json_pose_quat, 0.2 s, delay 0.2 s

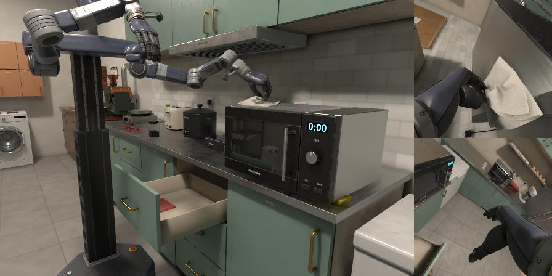R 538 61 1362, 0 0 -100, 100 0 0, 96, tips 15 -12 123, 21 106 124, 4 106 125, -13 107 122, -28 104 102. L 607 579 1221, 1 52 -86, -97 -20 -14, 0, tips 15 -42 123, 21 -55 125, 4 -53 125, -12 -49 121, -28 -51 110. Camera 1411 -347 1271, -78 59 -19, 60 80 0
{"right": {"position": [0.538, 0.061, 1.362], "rotation": [0.000, -0.707, -0.707, 0.002], "gripper": 0.096, "thumb": [0.015, -0.012, 0.123], "index": [0.021, 0.106, 0.124], "middle": [0.004, 0.106, 0.125], "ring": [-0.013, 0.107, 0.122], "little": [-0.028, 0.104, 0.102]}, "left": {"position": [0.607, 0.579, 1.221], "rotation": [0.215, -0.759, 0.593, 0.161], "gripper": 0.000, "thumb": [0.015, -0.042, 0.123], "index": [0.021, -0.055, 0.125], "middle": [0.004, -0.053, 0.125], "ring": [-0.012, -0.049, 0.121], "little": [-0.028, -0.051, 0.110]}}

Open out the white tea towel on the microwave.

{"right": {"rotation": [0.000, -0.707, -0.707, 0.001]}, "left": {"position": [0.608, 0.580, 1.222], "rotation": [0.216, -0.759, 0.593, 0.160], "gripper": 0.018, "thumb": [0.015, -0.027, 0.124], "index": [0.021, -0.069, 0.126], "middle": [0.004, -0.069, 0.126], "ring": [-0.013, -0.068, 0.122], "little": [-0.029, -0.070, 0.111]}}
